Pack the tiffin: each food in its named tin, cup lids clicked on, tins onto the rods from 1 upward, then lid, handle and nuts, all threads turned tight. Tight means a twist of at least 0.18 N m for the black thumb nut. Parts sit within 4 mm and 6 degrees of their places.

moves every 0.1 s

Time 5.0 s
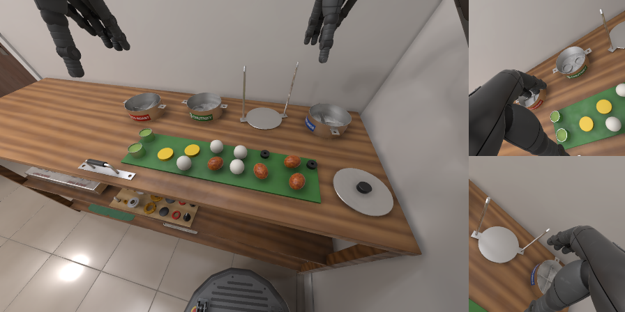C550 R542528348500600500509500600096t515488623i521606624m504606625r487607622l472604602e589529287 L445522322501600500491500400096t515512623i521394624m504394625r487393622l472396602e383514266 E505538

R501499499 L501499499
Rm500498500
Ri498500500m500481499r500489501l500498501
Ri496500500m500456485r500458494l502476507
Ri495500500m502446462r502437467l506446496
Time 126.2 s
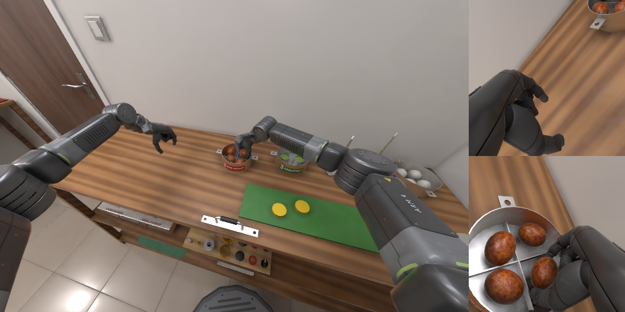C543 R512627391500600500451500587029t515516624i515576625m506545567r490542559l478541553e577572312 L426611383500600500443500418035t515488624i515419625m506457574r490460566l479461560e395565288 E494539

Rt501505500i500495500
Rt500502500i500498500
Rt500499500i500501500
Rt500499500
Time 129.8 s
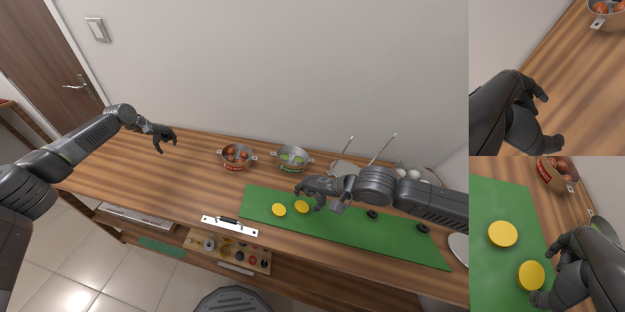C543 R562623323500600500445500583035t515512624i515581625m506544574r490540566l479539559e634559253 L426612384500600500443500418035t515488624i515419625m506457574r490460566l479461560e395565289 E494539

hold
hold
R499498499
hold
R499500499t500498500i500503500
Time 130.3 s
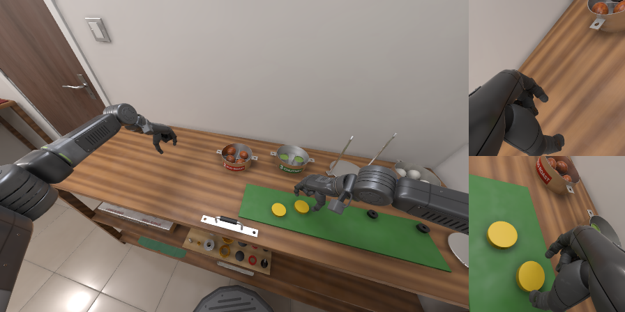C543 R562622324500600500445500583036t515512624i515581625m506544574r490540566l479539559e634559253 L426612384500600500443500418035t515488624i515419625m506457574r490460566l479461560e395565289 E494539

R498507498t500497500
R498514497
R498517498i500501500
R499516499
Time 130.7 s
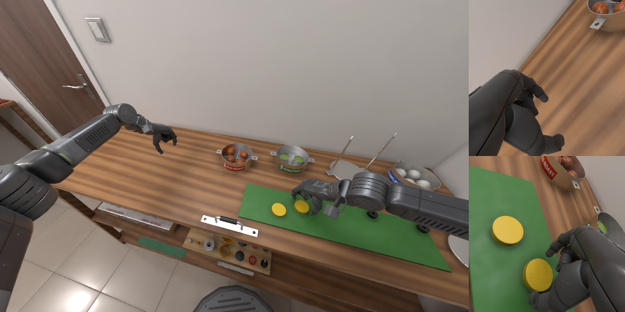C543 R561629323500600500445500583040t515509624i515584626m506544574r490540566l479539559e634560255 L426612384500600500443500418035t515488624i515419625m506457574r490460566l479461560e395565289 E494539

R500509498
R500503498
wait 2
Rt500502500i500498500
Rt500505500i500495500
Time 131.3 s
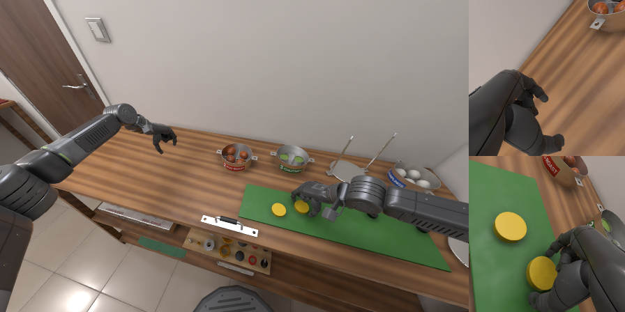C543 R561631323500600500445500583038t515510624i515583626m506544574r490540566l479539559e634561255 L426612384500600500443500418035t515488624i515419625m506457574r490460566l479461560e395565289 E494539

Rt500505500
Rt500504500i500495500
Rt500504500i500495500
Ri500495500
Rt501500500i500499500
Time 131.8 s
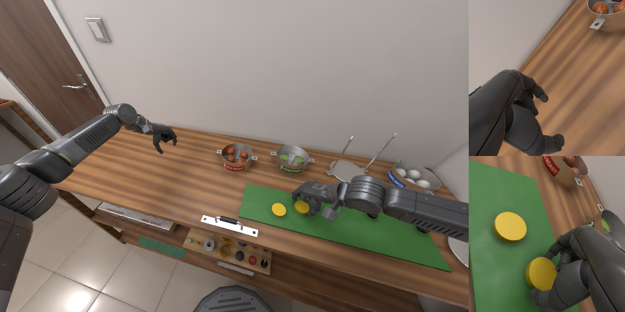C543 R561631323500600500445500583031t515514624i515577626m506544574r490540566l479539559e634561255 L426612384500600500443500418035t515488624i515419625m506457574r490460566l479461560e395565289 E494539

Rt501505499i501495499m500500499r500500499l500500499
Rt500507499i500493499m500500497r500500497l500500497
Rt500508499i501492499l501500497
R499497499m500500497r500500497
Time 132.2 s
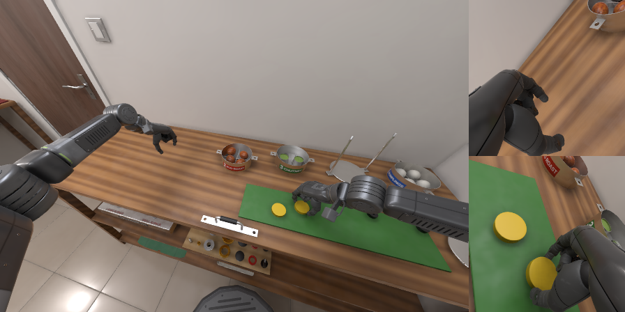C543 R561631323500600500445500583029t515515624i515576625m506544571r491540563l479539557e634561255 L426612384500600500443500418035t515488624i515419625m506457574r490460566l479461560e395565289 E494539

R499490499m500500497r500500497l501501498
R500482500m500500497l500500498
R501479504500502500500i500493499m500500497r499500497l500500498
R502480510500504499500m500500497l500500498
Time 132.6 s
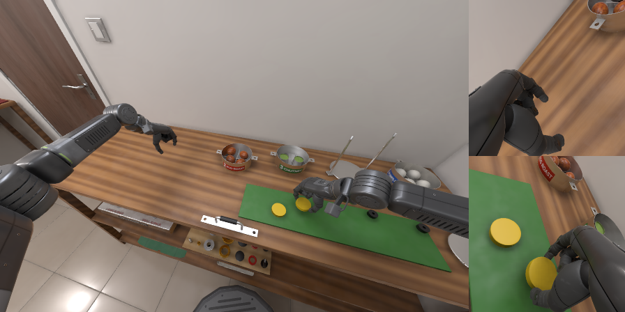C543 R562625324500600500446500584029t515515624i515576625m506544568r490540560l479540554e634560254 L426612384500600500443500418035t515488624i515419625m506457574r490460566l479461560e395565289 E494539

R504479522500508499500
R507479533500513500500m500501498r500501499l500501499
R509481541500518500500e492500526
R511484546501521500500e489502530
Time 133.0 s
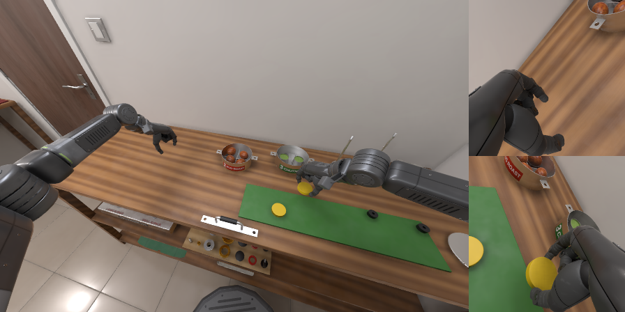C543 R565617337500600499462501592030t515515624i515576625m506545565r490541558l478541553e632560262 L426612384500600500443500418035t515488624i515419625m506457574r490460566l479461560e395565289 E494539

R511487550501524500500r500501499l500501499e486503534
R511493549500525499500e483505536
R512496551501524499500
R512498551501523499500
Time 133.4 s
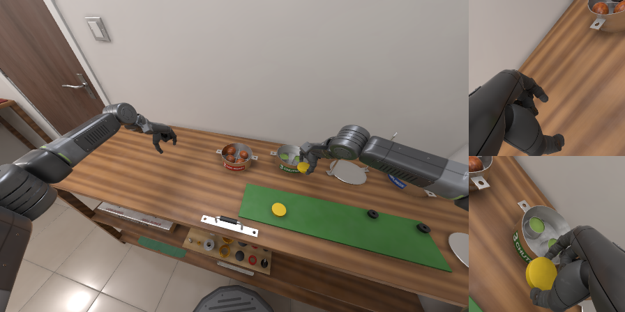C543 R570613359500600499497501600030t515515624i515576625m506545565r490542557l478542552e625562276 L426611383500600500443500418035t515488624i515419625m506457574r490460566l479461560e395565289 E494539

R511499548501521500500
R510499543501517500500
R508501533501511499500
R505502523500507499500
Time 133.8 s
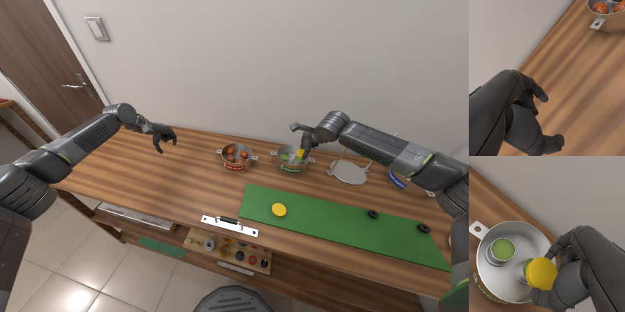C543 R574613377500600499521500598030t515515624i515576625m506545565r490542557l478542552e616564289 L426612383500600500443500418035t515488624i515419625m506457574r490460566l479461560e395565289 E494539

R503507512
R501510504501502500500
R500508499
hold
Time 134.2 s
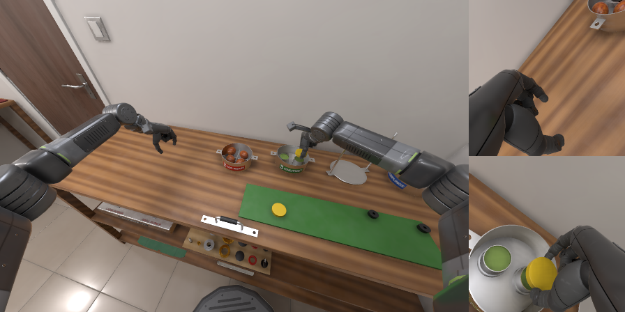C543 R575616381500600500525500597030t515515624i515576625m506545565r490542557l478542552e613565291 L426611383500600500443500418035t515488624i515419625m506457574r490460566l479461560e395565289 E494539

R500500499
hold
R500500499501500499500
R500505496505500498500
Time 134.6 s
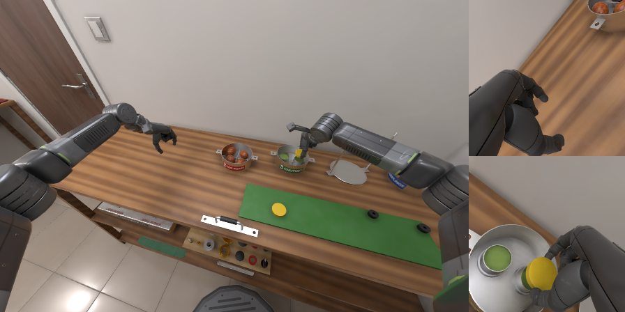C543 R575617381501600500525500597030t515515624i515576625m506545565r490542557l478542552e613566291 L426611383500600500443500418035t515488624i515419625m506457574r490460566l479461560e395565289 E494539

R500512493510500497500
R499513493512500497500
R499510495510500498500
R499507498506499499500t499508499r500501500
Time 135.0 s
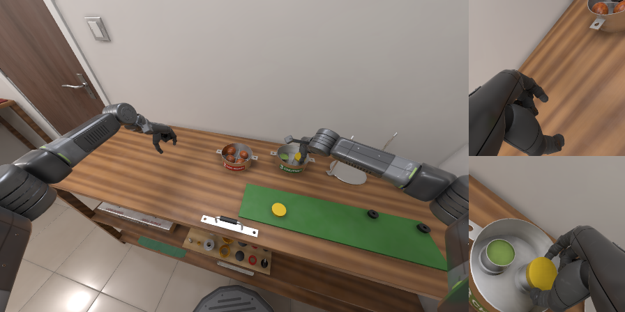C543 R575622380505599515525484596030t515515624i515576625m506545565r490542557l478542552e616569287 L426611383500600500443500418035t515488624i515419625m506457574r490460566l479461560e395565289 E494539

R499504500
R500501502500500500500
R501499503
R501498504495500501500e495494507
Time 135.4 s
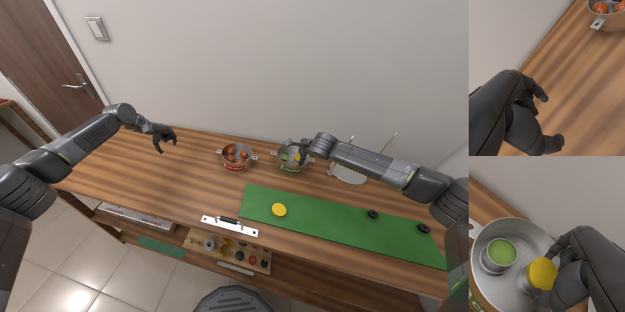C543 R575624381505598517525483595030t514516624i515576625m506545565r490542557l478542552e616570287 L426611383500600500443500418035t515488624i515419625m506457574r490460566l479461560e395565289 E494539

R501499503490500503500
R500500503489500503500
R500503501490500502500
R500501500494500501500
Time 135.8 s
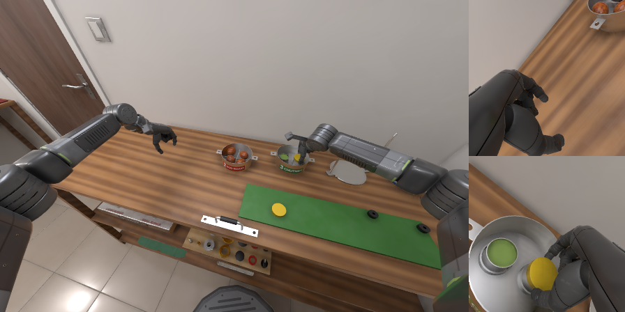C543 R575625382501600502525498597030t514515624i515576625m506545565r490542557l478542552e613568291 L426612383500600500443500418035t515488624i515419625m506457574r490460566l479461560e395565289 E494539

hold
Rt501507500
hold
Rt501506500i501494500
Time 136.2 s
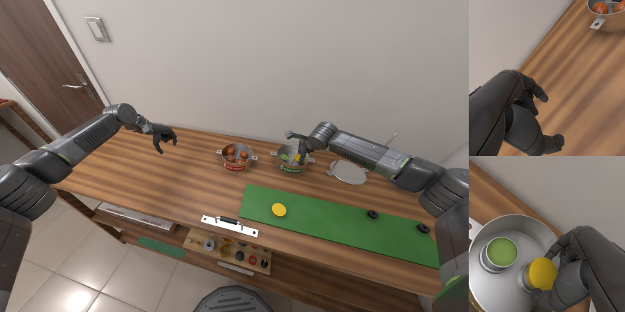C543 R576625381501600500525500597030t514515624i515576625m506545565r490542557l478542552e613568291 L426612383500600500443500418035t515488624i515419625m506457574r490460566l479461560e395565289 E494539

Rt500502500i500498500
Rt500500499i500501500
Rt500499500
Rt500498500i500502500
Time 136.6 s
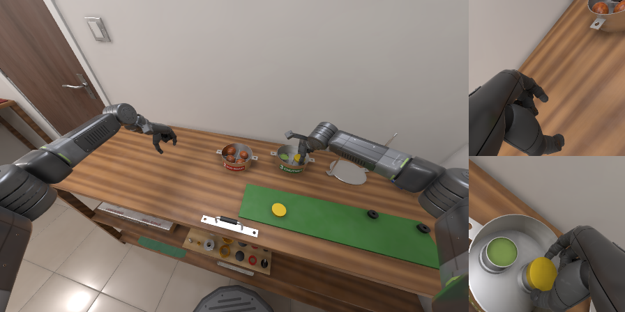C543 R576625381501600500525500597032t514514624i515577625m506545565r490542557l478542552e613568291 L426612383500600500443500418035t515488624i515419625m506457574r490460566l479461560e395565289 E494539

Rt500498500i500502500
Rt500498500i500502500
Rt500499500i500503500m500499504r500499502l500499501
R499497499t501500500m500500506r500498504l501497503
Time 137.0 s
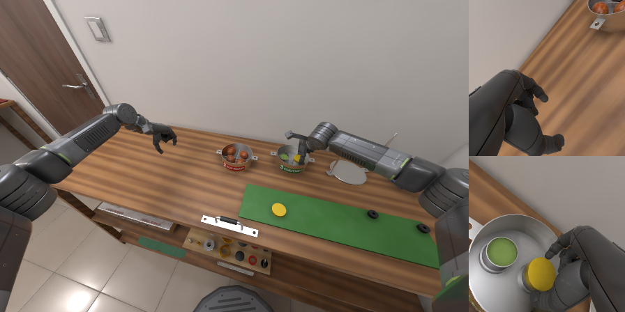C543 R576625381501600500525500597035t514512624i515580625m506544566r490542558l478541552e613568291 L426612383500600500443500418035t515488624i515419625m506457574r490460566l479461560e395565289 E494539

R499488499m500499507r500497504l501498504
R499478498500499501500m500500505r500498504
R495477489500496501500r500500502l500500502
R488481478500491500500m500500502r500500502l500500502
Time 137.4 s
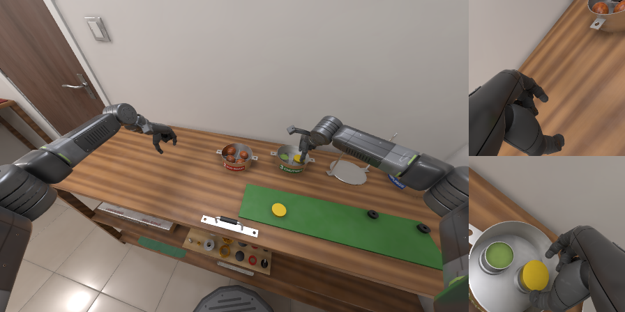C543 R575618380500600500522500597035t515512624i515581625m506544573r490539563l479539556e614566290 L426612383500600500443500418035t515488624i515419625m506457574r490460566l479461560e395565289 E494539

R478486462500482500500r500500502
R472489450500475500500l500500502
R468492444500469500500r500500502e521493472
R467494443499465500500r500501501l500500502e518492474
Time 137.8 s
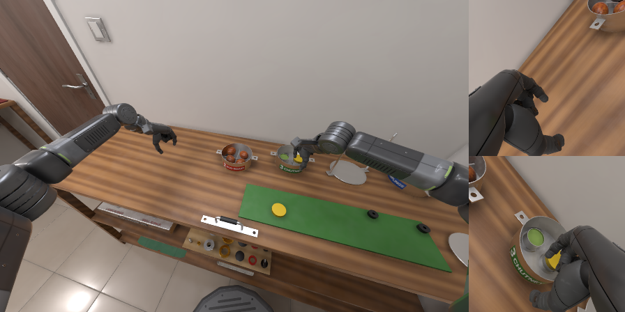C543 R564614361501600501488499599035t515512624i515581625m506544574r490539565l478539559e623563280 L426612383500600500443500418035t515488624i515419625m506457574r490460566l479461560e395565289 E494539

R467498442499463500500r500501501e515495476
R467502442499463501500e511498480
R466505442499465501500e508497485
R467507443499468501500e505498490
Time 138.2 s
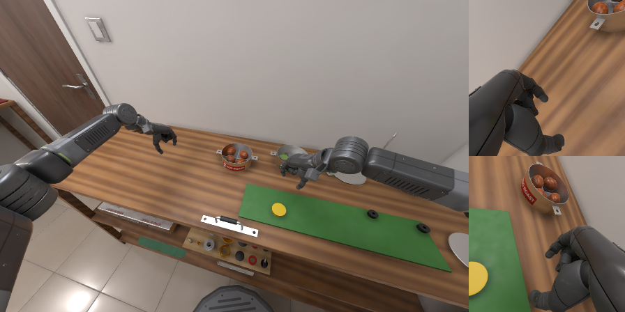C543 R550614336500600500439500580035t515512624i515581625m506544574r490540566l478539560e628561271 L426612383500600500443500418035t515488624i515419625m506457574r490460566l479461560e395565289 E494539

R472508451499475501500e502503494
R478510462499483500500e500505499
R487514478500491500500
R494517491500496501500
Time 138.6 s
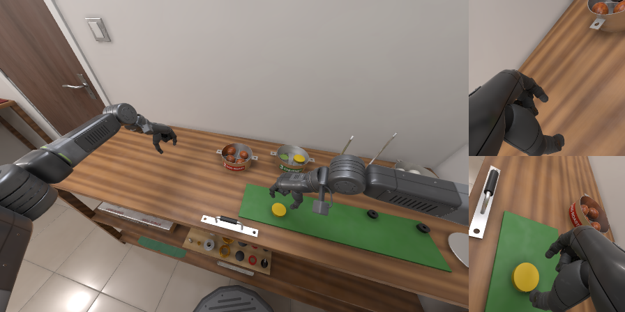C543 R540619320501600500420500560035t515512624i515581625m506544574r490540566l478539560e629563270 L426612383500600500443500418035t515488624i515419625m506457574r490460566l479461560e395565289 E494539

R498512497
hold
hold
hold
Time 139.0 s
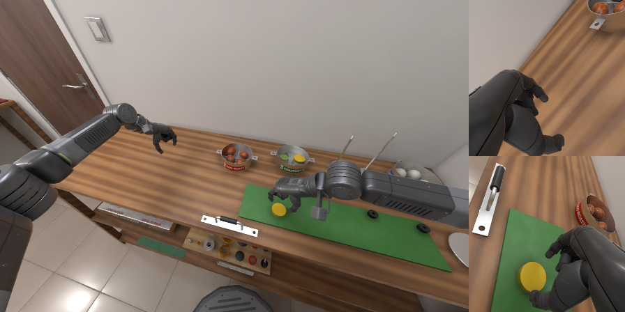C543 R540622320500600500420500559035t515512624i515581625m506544574r490540566l478539560e628564269 L426612383500600500443500418035t515488624i515419625m506457574r490460566l479461560e395565289 E494539

R500508500t500498500i500502500
R500516500500500499500t500497500i500503500
R500519499
R500515499
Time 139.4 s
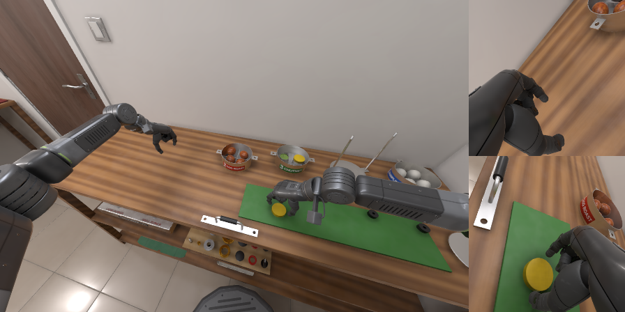C543 R540629320500600500420501559039t515510624i515584625m506544574r490540566l478539560e628566270 L426612383500600500443500418035t515488624i515419625m506457574r490460566l479461560e395565289 E494539

R500508499
hold
hold
hold
Rt500506500i500495500
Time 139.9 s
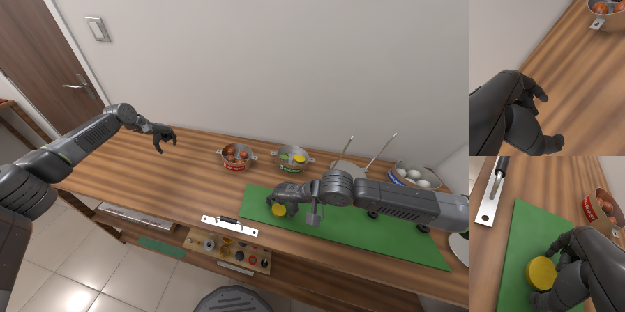C543 R540630320500600500420500559039t515510624i515584625m506544574r490540566l478539560e628566270 L426612383500600500443500418035t515488624i515419625m506457574r490460566l479461560e395565289 E494539

hold
Ri500495500
R500499499t500504500i500495500
Ri500495500
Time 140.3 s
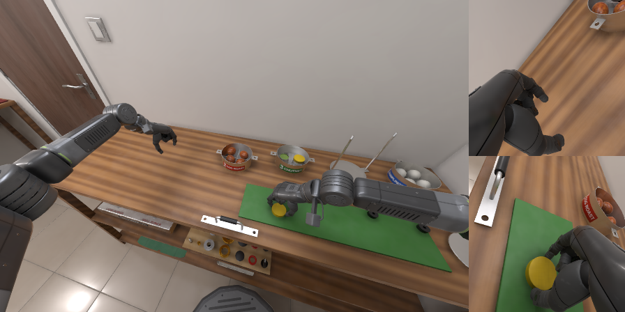C543 R540630320500600500420500559031t514515624i515578626m506544574r490540566l478539560e628566270 L426612383500600500443500418035t515488624i515419625m506457574r490460566l479461560e395565289 E494539

Rt501501500i501498500
Rt501505499i501495499m500500498r500500498l501500498
Rt501507499i501494499m500500497r500500497
Rt500508499i500493499m500500497l501500497
Ri500493499m500500497r500500497
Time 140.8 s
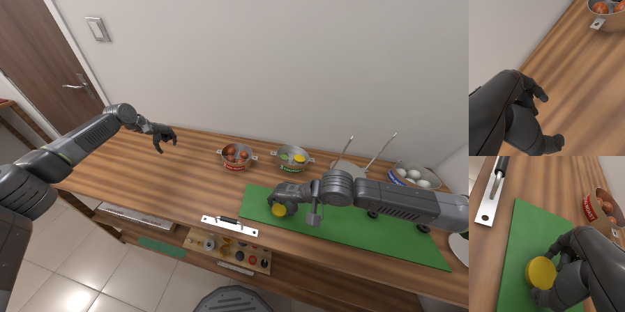C543 R540630320500600500420500559029t515516624i515577625m506544571r490540564l479539558e628566270 L426612383500600500443500418035t515488624i515419625m506457574r490460566l479461560e395565289 E494539

R500494499m500500497r500500497l500500497
R500485499m500500497r500500497
R500480502500502500500m500500497r500500497l500500498
R502480507500504500500m500500497l500501498
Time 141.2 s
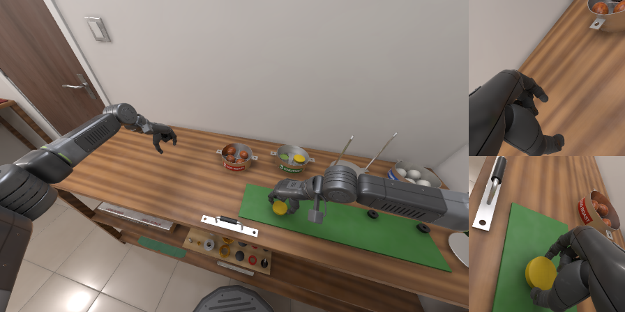C543 R540625320500600500420500560029t515516624i515577625m507544568r491540560l479539555e628565270 L426612383500600500443500418035t515488624i515419625m506457574r490460566l479461560e395565289 E494539

R505481517500508500500
R508481528500513500500m500501498r499501499
R510482536500518500500
R512483542500523500500r500501499l500501499e492496516
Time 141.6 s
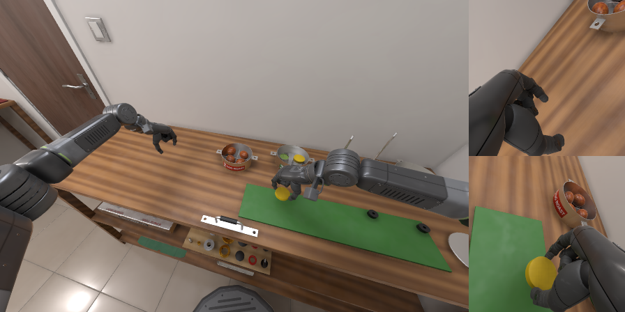C543 R543618332500600499433500574030t515516624i515577625m507545565r490541558l479540553e627564273 L426612383500600500443500418035t515488624i515419625m506457574r490460566l479461560e395565289 E494539

R513485544500526500500
R513489545500528500500
R513493545501528500500r499501499
R513496546501528499500
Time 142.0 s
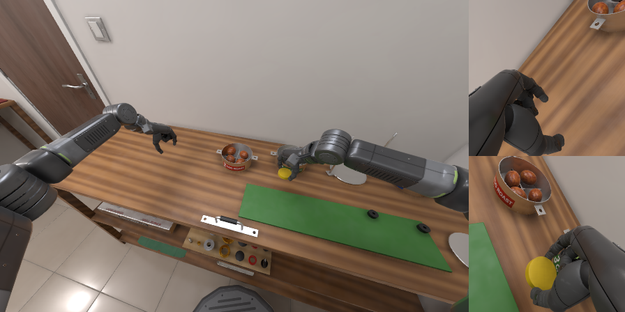C543 R549613351499600499467501594030t515516624i515577625m506545565r490541558l478541552e622563281 L426612383500600500443500418035t515488624i515419625m506457574r490460566l479461560e395565289 E494539

R514498547501529499500
R514499549501528499500e476501528
R514499547501525499500
R513499544501521499500
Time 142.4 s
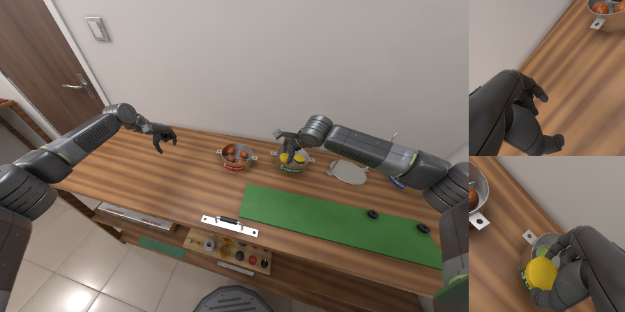C543 R555613372500600499507501600030t515516624i515577625m506545565r490542557l478541552e612564293 L426612383500600500443500418035t515488624i515419625m506457574r490460566l479461560e395565289 E494539

R510501536500516500500
R508501527500511500500
R505504516501506499500
R502509506
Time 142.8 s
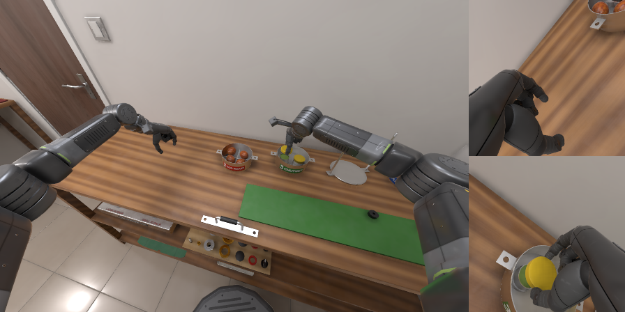C543 R559614385500600499525501597030t515516624i515577625m506545565r490542557l478541552e604565299 L426612383500600500443500418035t515488624i515419625m506457574r490460566l479461560e395565289 E494539

R500510501501501500500
R501505499
hold
hold
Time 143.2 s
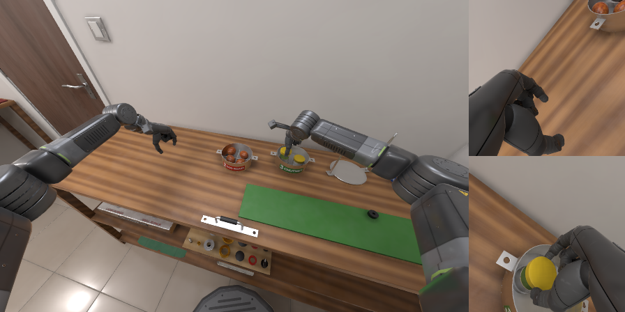C543 R559617385500600500526500597030t515516624i515577625m506545565r490542557l478541552e604567299 L426612383500600500443500418035t515488624i515419625m506457574r490460566l479461560e395565289 E494539

hold
R499505496507499496500
R497512493514499493500
R497513493514500495500
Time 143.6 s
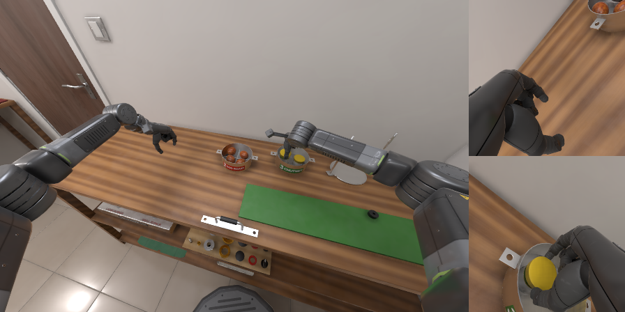C543 R559620384506599512524486596030t515516624i515577625m506545565r490542557l478541552e606569298 L426612383500600500443500418035t515488624i515419625m506457574r490460566l479461560e395565289 E494539

R499510495510500497500e504506495
R500506497505500499500
R499503500
R500501502
